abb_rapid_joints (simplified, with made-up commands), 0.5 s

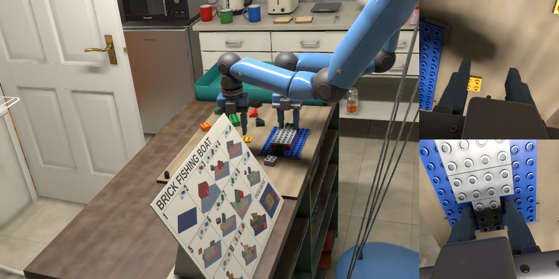R joints -24 -1 104 0 -103 -59, 400 -76 907, 0 0 -100, 99 -13 0, 40. L joints -20 25 76 0 -101 112, 557 41 949, 0 0 -100, 100 2 0, 46. Torso joints 793. Base. Camera 228 1400 1657, 26 -85 -46, -96 -24 -11
T_ROB_R: MoveAbsJ [-23.7,-0.8,104.0,-0.1,-103.5,-58.8], v10, fine, tool0;
T_ROB_R: g_MoveTo 40.1;
T_ROB_L: MoveAbsJ [-20.2,25.4,76.0,-0.2,-101.4,111.6], v10, fine, tool0;
T_ROB_L: g_MoveTo 46.2;
Set_torso [793.2];
Set_base [0.0,0.0,0.0];

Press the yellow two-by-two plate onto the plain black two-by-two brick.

T_ROB_R: MoveAbsJ [-18.8,0.8,107.7,-0.2,-108.8,-63.2], v100, fine, tool0;
T_ROB_R: g_MoveTo 45.9;
T_ROB_L: MoveAbsJ [-20.2,25.6,75.8,-0.2,-101.3,111.6], v10, fine, tool0;
Set_base [0.2,-0.1,0.0];
